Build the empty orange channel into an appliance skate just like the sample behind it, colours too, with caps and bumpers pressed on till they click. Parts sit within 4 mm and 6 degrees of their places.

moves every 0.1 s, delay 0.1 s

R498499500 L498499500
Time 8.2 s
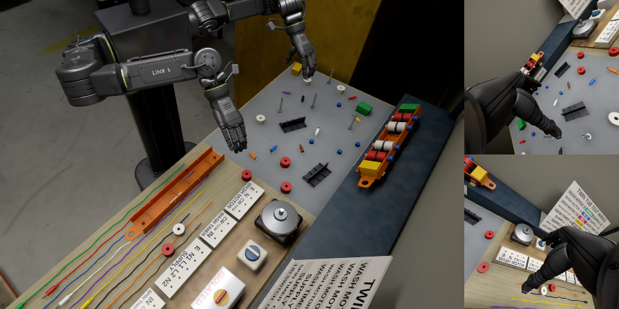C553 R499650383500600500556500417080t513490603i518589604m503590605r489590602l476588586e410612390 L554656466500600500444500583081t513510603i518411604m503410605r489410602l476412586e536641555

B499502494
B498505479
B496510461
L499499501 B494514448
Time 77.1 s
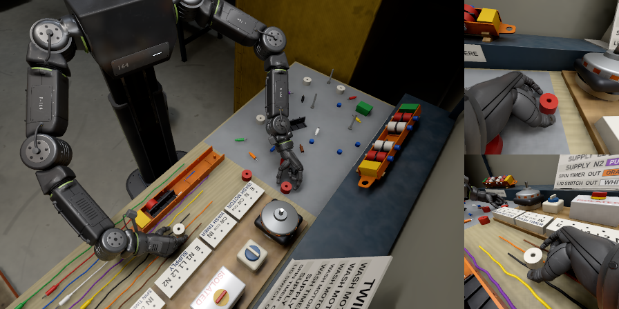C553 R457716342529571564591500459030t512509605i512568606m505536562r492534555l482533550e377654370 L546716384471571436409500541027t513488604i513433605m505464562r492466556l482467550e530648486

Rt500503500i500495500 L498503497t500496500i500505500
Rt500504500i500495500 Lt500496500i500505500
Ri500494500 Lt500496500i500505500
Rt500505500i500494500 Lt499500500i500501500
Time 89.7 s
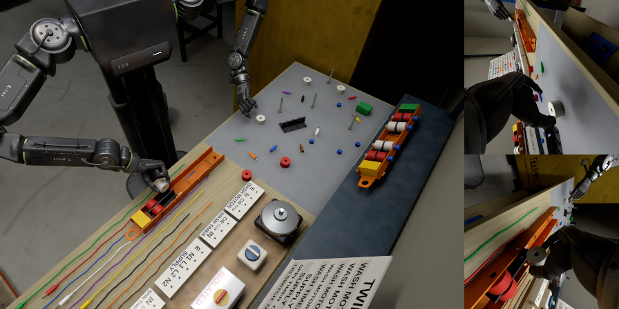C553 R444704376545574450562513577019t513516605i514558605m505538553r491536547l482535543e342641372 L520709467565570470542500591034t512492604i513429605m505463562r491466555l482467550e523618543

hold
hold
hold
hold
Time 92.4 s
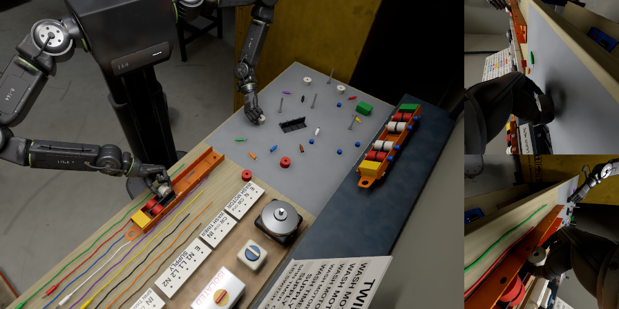C553 R445710375549569447564514576019t513516605i514558605m505538553r491536547l482535543e342646374 L527717464565570471541500591021t512485605i513439605m505463562r491466555l482467550e527623535

R501505499513503516500 Lt501489498i501510498m500500498r500500498l500500499
R502504499514503517500t501516497i501485496 Lt501482496i502517496m500500497l500500498
R501503499512503514500t500505499i500495499 Lt502481495i503518495r500500497
R501501500509502511500t500499500i500501500 Lt502480495i503520495m500500497l501500498
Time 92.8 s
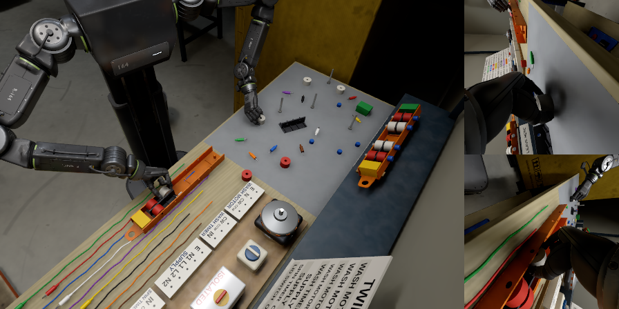C553 R445712375535582455564514576020t513515605i513558605m505538553r491536547l482535543e349642369 L527717463565570471541500591019t512483604i513440605m505463560r491466554l482467548e527623535

Rt500499500i501501500 Lr500500498l501500498
Rt501498500i501502500 Li502520494m500500497r500500498
Rt500498500i500502500 Lr500500498l500500498
R499499501501500501500t500495500i500506500m500500502r500499501l500500501 L500500501
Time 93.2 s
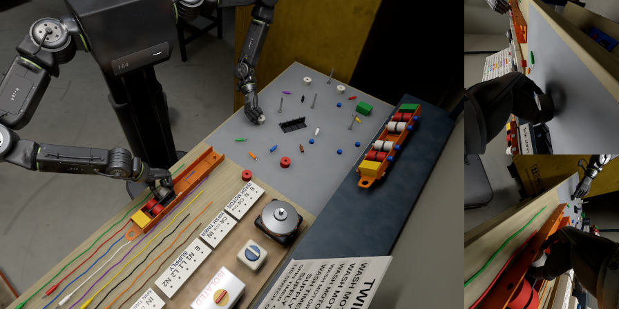C553 R445713375528587460564514576023t513513605i514561605m505538553r491536547l482535543e351642368 L527717463565570471541500591019t513483604i513440605m505463557r492466551l483467546e527623535

Ri500508500m500499505 Lm500500498r500500498l500500498
Rt500497500i500506500m500498506r500498505l500499503
R499500500t500499500i499503500m500499506r500499503l501498505
Rm500500505r500499506 Lm500499498r500499498l500499499
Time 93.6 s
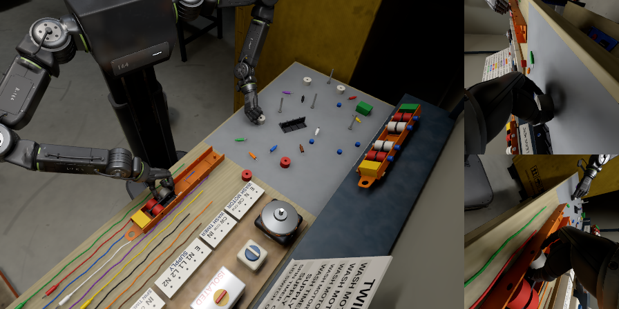C553 R445713375528588460564514576030t513509605i513568605m505536558r491534550l481534545e351641368 L527717464565570471541500591019t513483604i513440605m505463554r492466549l482467544e527623535

Rt500501500l500500503
Rr500500504l500500501
Rl500500501
hold
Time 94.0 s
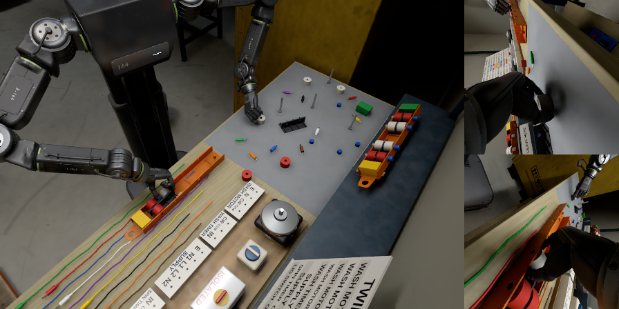C553 R445713375528588460564514576030t513510605i513568605m505536562r491534556l482533549e351641368 L528717464565570471541500591019t513483604i513440605m505462553r492465548l482466543e527623535

R499500500l501500501
hold
R499501500
hold
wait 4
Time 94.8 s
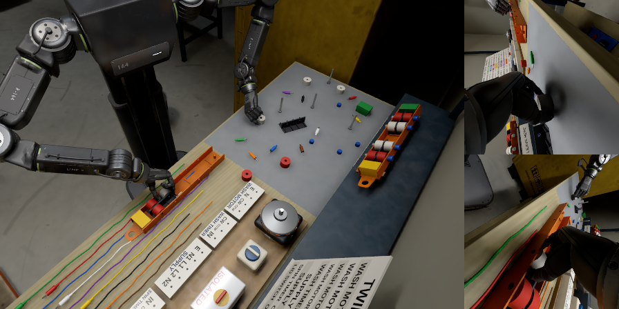C553 R445713374528588460564514576030t513510605i512568605m505536562r491534556l482533550e352642368 L528717464565570471541500591019t513483604i513440605m505462553r492465548l482466543e527623535

R498490502 L498489500500500501500
R497480503 L497479497501501503500
R493470501 L489471486504502507500
R488464497 L479468473507503512500
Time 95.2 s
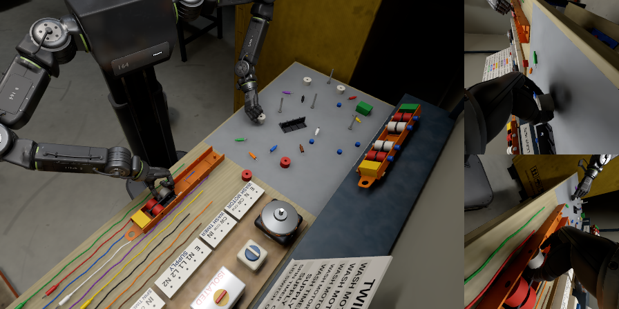C553 R444708375528588460564514576030t513510605i512568605m505536562r491534556l482533550e350640368 L527713463563573472541500591019t513483604i513441605m505462553r492465548l482466543e525621539

R478462487 L469470460509504517500
R470463477 L462472451510505521500
R469468475 L457476445510506523500
R474475478 L454479444511507524500
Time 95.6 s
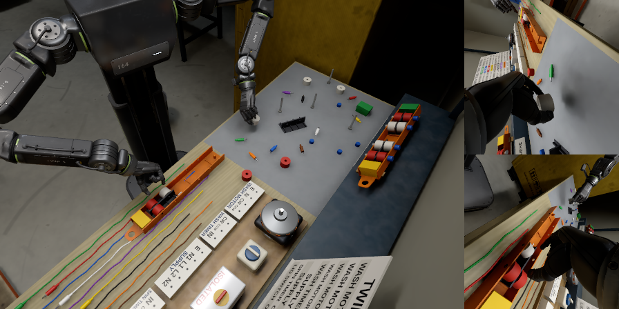C553 R436697369528587460564514576030t513510605i512568605m505536562r491534556l482533550e341632369 L517705449546586478545499589019t513483604i513441605m505462553r492465548l482466543e528621535

R483484486 L453482444511507524500
L454484445512506523500
L455486444512506523500
L455488444512506523500
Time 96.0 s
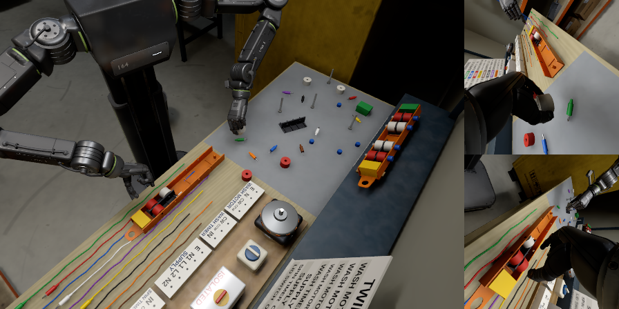C553 R432693366528588460564514576030t513510605i512568605m505536562r491534556l482533550e337629371 L502700431522597487551500586019t513483604i513441605m505462553r492465548l482466543e535624516

L455489444512506523500
L455489444512505523500
L456490443512505523500
L456492443511505523500
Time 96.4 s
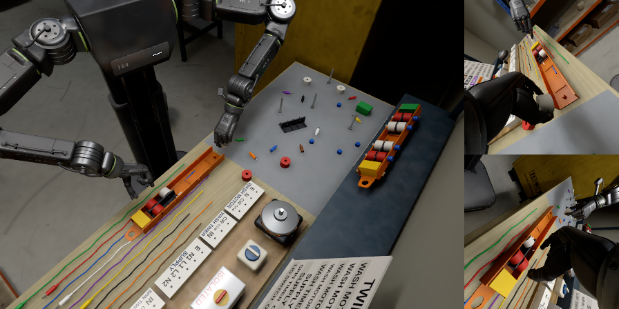C553 R432693366528588460564514576030t513510605i512568605m505536562r491534556l482533550e337629371 L488698413497600500556501583019t513483604i513441605m505462553r492465548l482466543e537624490

L456493442511505522500
L456495442511504523500
L455496442511504523500
L455498443511504523500e463538439
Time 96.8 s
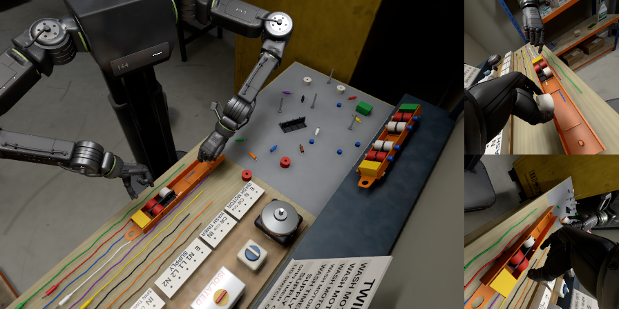C553 R432693366528588460564514576030t513510605i512568605m505536562r491534556l482533550e337629371 L474696395475596514560504580019t513483604i513441605m505462553r492465548l482466543e531629469

L455500443511505523500e455539441
L455503443511505523500e445540441
L456509445511504523500e434540442
L460516451510504522500e424537443
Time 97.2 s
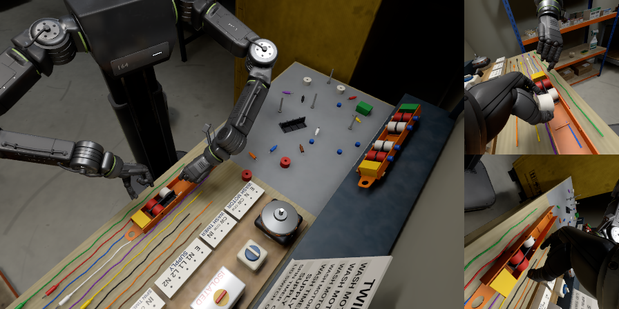C553 R432693366528588460564514576030t513510605i512568605m505536562r491534556l482533550e337629371 L459696377454584528563509577019t513483604i513441605m505462553r492465548l482466543e516641449

L470523466507502517500
L482526482504501511500
L492521495502500505500
hold
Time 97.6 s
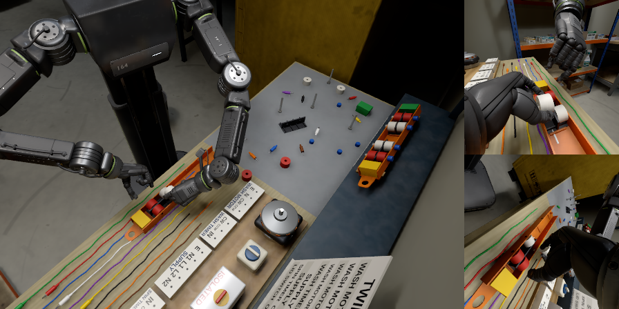C553 R432693365528588461564514576030t513510605i512568605m505536562r491534556l482533550e337629371 L451703368442574534563514576019t513483604i513441605m505462553r492465548l482466543e498649439

hold
hold
hold
hold
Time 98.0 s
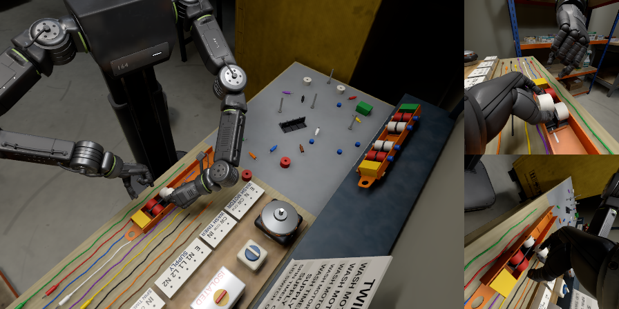C553 R432693366528588460564514576030t513510605i512568605m505536562r491534556l482533550e337629371 L451704368442574535563514576019t513483604i513441605m505462553r492465548l482466543e496650438

hold
hold
L501499502
hold
R501499502
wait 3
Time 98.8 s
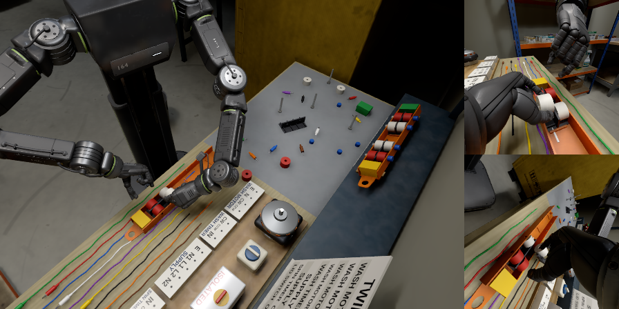C553 R432693366528588460564514576030t513510605i512568605m505536562r491534556l482533550e337629371 L451704368442574535563514576019t513483604i513441605m505462553r492465548l482466543e496650438

hold
R500499502
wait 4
L501499503
hold
R501499502
hold
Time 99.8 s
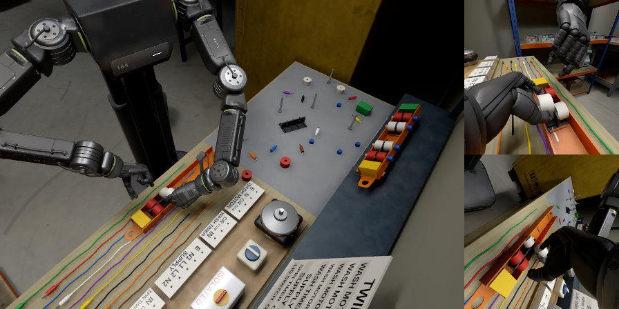C553 R432693366528588461564514576030t513510605i512568605m505536562r491534556l482533550e337629371 L451704368442574535563514576019t513483604i513441605m505462553r492465548l482466543e497650439

hold
hold
L498499504499499499500
L497500505498498499500
L497502505
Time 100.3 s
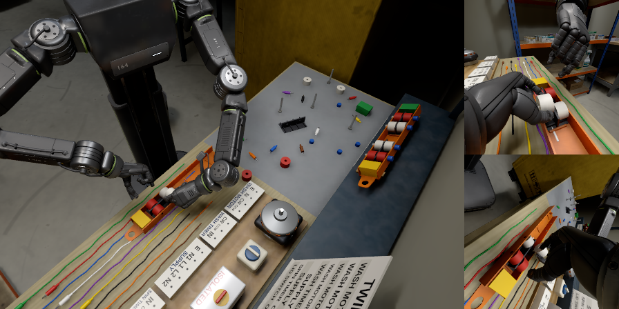C553 R432693366528588461564514576030t513510605i512568605m505536562r491534556l482533550e337629371 L451705368442574534563514576019t513483604i513441605m505462553r492465548l482466543e498650439

L499504504
L499504503
hold
L498501503501500501500
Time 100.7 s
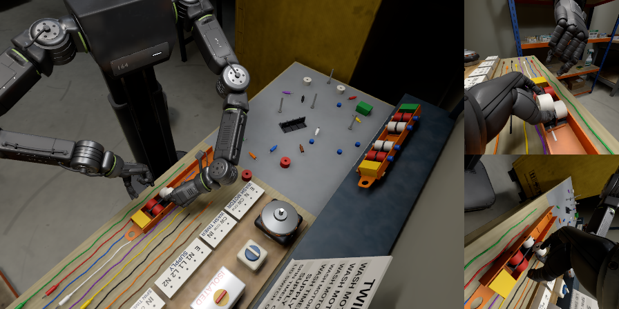C553 R433693366528588461564514576030t513510605i512568605m505536562r491534556l482533550e337629371 L451706369442575532562514577019t513483604i513441605m505462553r492465548l482466543e499651440

L497501504502500503500
L498502503503500504500
L499504502504500504500
L500505502502500502500
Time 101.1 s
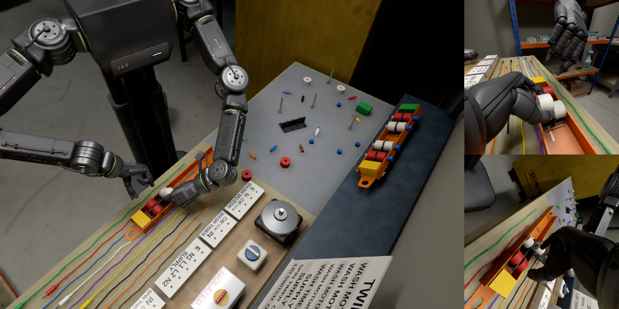C553 R432693366528588460564514576030t513510605i512568605m505536562r491534556l482533550e337629371 L450707370440573534562514577019t513483604i513441605m505462553r492465548l482466543e496652440

L501507501
L501508501
L501509501499500498500
L500508502495499493500
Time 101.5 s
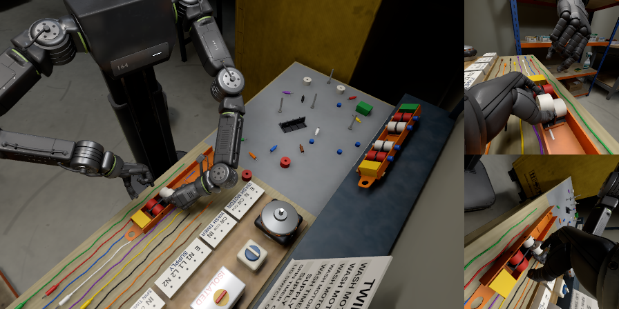C553 R432693366528588460564514576030t513510605i512568605m505536562r491534556l482533550e337629371 L450709369439571535561514578019t513483604i513441605m505462553r492465548l482466543e494653439

L499507503490498487500
L499505504487497484500
L499504504486497483500t502485497i502515496r500499499l500499500e528490513
L498502504488497486500t500495499i500505499r500499500e522489509
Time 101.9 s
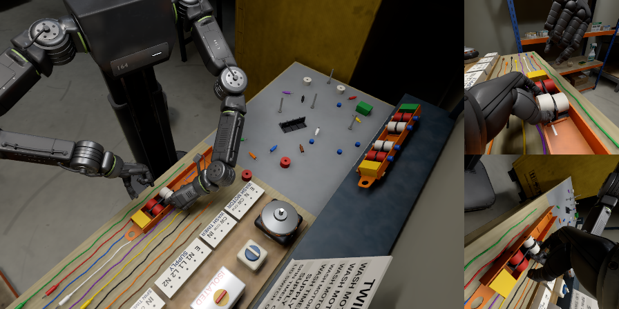C553 R432693366528588461564514576030t513510605i512568605m505536562r491534556l482533550e337629371 L450712369449582527562513578019t513483604i513441605m505462553r492465548l482466543e501652443

L498501504490498490500t500501500i500499500r500501500l500501500e516491506
Lt500501500i500499500r500501500l500501500
Lt500501500i500498500
Lt500502500i500498500
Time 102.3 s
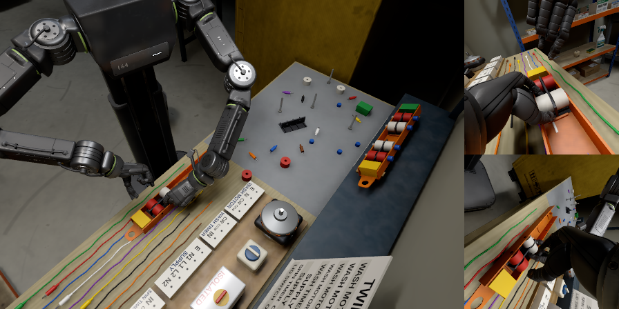C553 R432693366528588461564514576030t513510605i512568605m505536562r491534556l482533550e337629371 L450713370458589517561514578022t513485605i513439605m505462553r492466548l482466543e505650444

Lt500505500i500494500m500500501r500500501l500500501
Lt500506500i500494500m500501505r500500503
Lt500504500i500495500m500500505r500500506l501501504
Lm500500505
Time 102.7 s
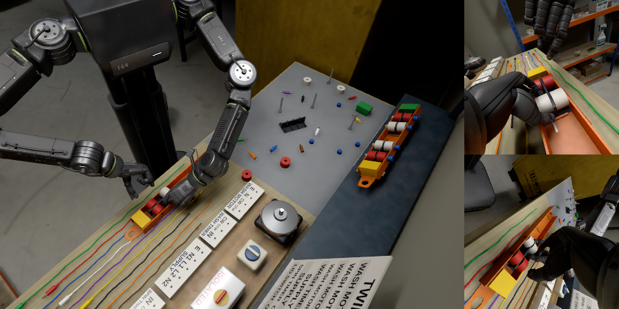C553 R432693366528588461564514576030t513510605i512568605m505536562r491534556l482533550e337629371 L450713370458589517562514577030t513490605i513433605m505463556r492466549l481466544e505650444

Lm500500505
Lr500500502l500500501
Lr500500502l500500501
Lm500500501l500500501
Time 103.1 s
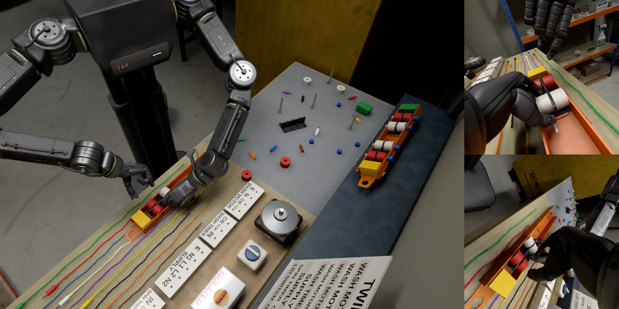C553 R432693366528588460564514576030t513510605i512568605m505536562r491534556l482533550e337629371 L450713370458589517562514577031t513491605i513431605m505463562r492466555l482467548e505650444

Lm500500501l500500501
L500499501l500500501
Ll500500502
L501500501
hold
L500500501
L500499501
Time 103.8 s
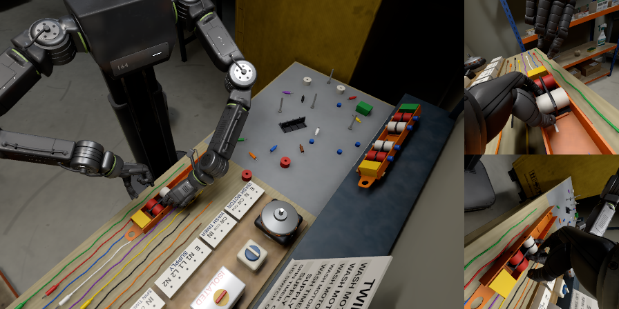C553 R432693366528588461564514576030t513510605i512568605m505536562r491534556l482533550e337629371 L450713369458589517562514578031t513491605i513431605m505463562r492466555l482467550e505650444

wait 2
R500488501 L501489501
R500476502 L503479501
R500462502 L504467500
R500452502 L505458500
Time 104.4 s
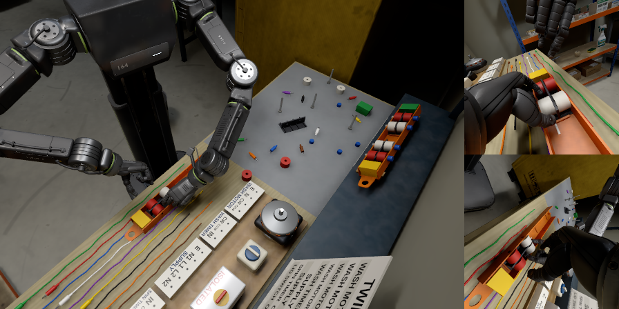C553 R432687366528587460564514576030t513510605i512568605m505536562r491534556l482533550e336627371 L451708369458589517561514578031t513491605i513431605m505463562r492466555l482467550e507647444

R500448502 L503446500e518467498
R500449501 L502436501e520459499
R500457501 L500429502
R500467502 L498426503
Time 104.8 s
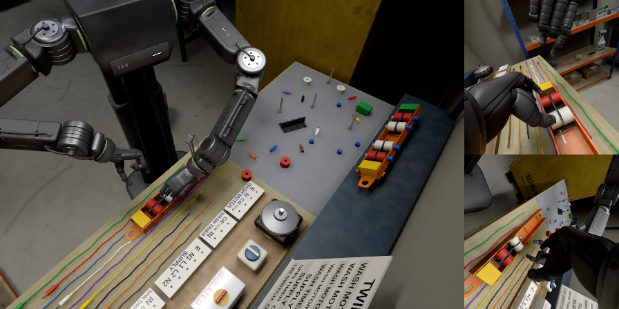C553 R432672366528587460564514576030t513510605i512568605m505536562r491534556l482533550e334622371 L451690369458589516561514578031t513491605i513431605m505463562r492466555l482467550e514636444

R500479502 L497426503
L496429504e510456500
L497439504e506463499
L498452503
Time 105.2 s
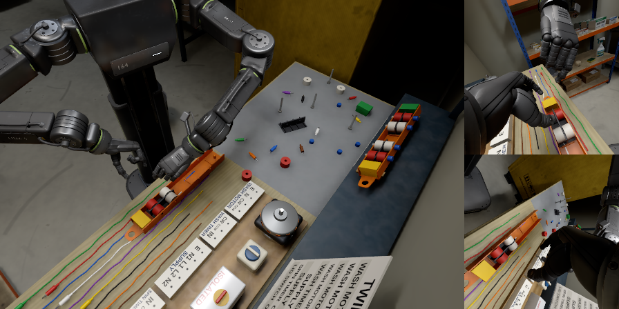C553 R432667366528588460564514576030t513510605i512568605m505536562r491534556l482533550e334621371 L450668369458589516561514578031t513491605i513431605m505463562r492466555l482467550e517622445

L499470503
L499484502
L500494502500500500500
hold
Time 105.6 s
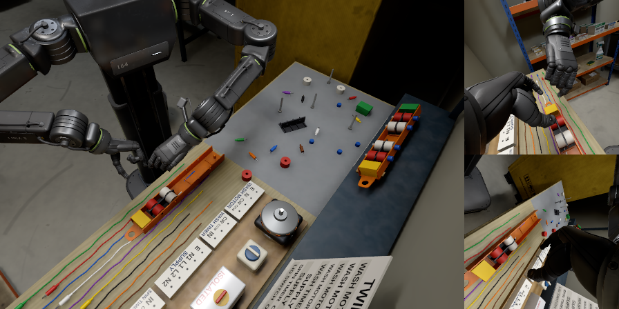C553 R432667366528588461564514576030t513510605i512568605m505536562r491534556l482533550e334620371 L450661370458589517561514578031t513491605i513431605m505463562r492466555l482467550e518618445

hold
hold
B499503500
B496513500
B493527500
